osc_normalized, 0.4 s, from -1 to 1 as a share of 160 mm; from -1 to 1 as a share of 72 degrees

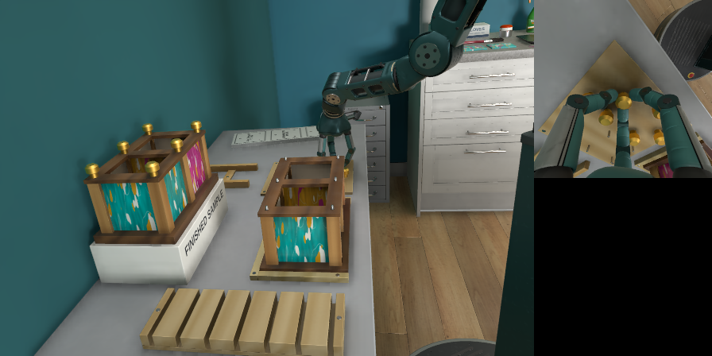R 487 158 28, 0 0 -100, -95 30 0, 21, tips 0 -18 153, 17 10 152, -16 9 153. Base. Camera -560 735 525, 86 -30 -40, -37 -92 -11

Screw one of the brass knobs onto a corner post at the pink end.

[-0.006, 0.002, 0.055, 0.000, 0.000, 0.003, 0.93, 0.000, 0.013, -0.005, -0.026, -0.013, -0.010, 0.017, -0.010, -0.008, 0.000, 0.000, 0.000]
